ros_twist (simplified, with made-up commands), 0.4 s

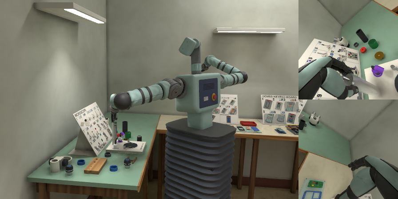R 303 -477 425, 0 0 -100, 100 6 0, 81, tips 13 -10 103, 18 89 104, 3 90 105. L 444 317 172, -1 1 -100, -92 40 1, 24, tips 11 -21 104, 20 -57 105, 6 -57 105. Base. Camera -829 1376 631, 66 -73 -17, -74 -67 2

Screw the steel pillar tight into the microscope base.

right_twist: {linear: {x: 0.001, y: -0.001, z: 0.000}, angular: {x: 0.00, y: 0.00, z: 0.00}}
right_gripper: {position: 0.081}
right_thumb: {thumb_x: 0.000, thumb_y: 0.000, thumb_z: 0.000}
right_index: {index_x: 0.000, index_y: 0.000, index_z: 0.000}
right_middle: {middle_x: 0.000, middle_y: 0.000, middle_z: 0.000}
left_twist: {linear: {x: 0.003, y: -0.002, z: 0.000}, angular: {x: -0.01, y: -0.02, z: -1.95}}
left_gripper: {position: 0.009}
left_thumb: {thumb_x: 0.000, thumb_y: 0.000, thumb_z: 0.000}
left_index: {index_x: 0.000, index_y: 0.000, index_z: 0.000}
left_middle: {middle_x: 0.000, middle_y: 0.000, middle_z: 0.000}
cmd_vel: {linear: {x: 0.000, y: 0.000}, angular: {z: 0.000}}
